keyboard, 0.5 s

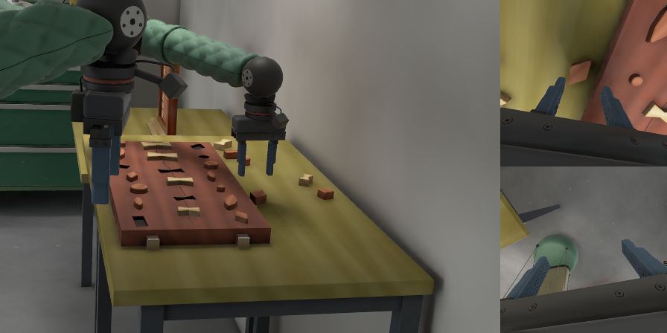R -161 335 1027, 0 100 0, 5 0 -100, 110. L 52 529 1763, 1 100 0, -95 1 -30, 54. Base. Camera 568, 2 28 96, 100 -8 0

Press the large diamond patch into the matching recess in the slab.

L> d11 f28 s1 x7
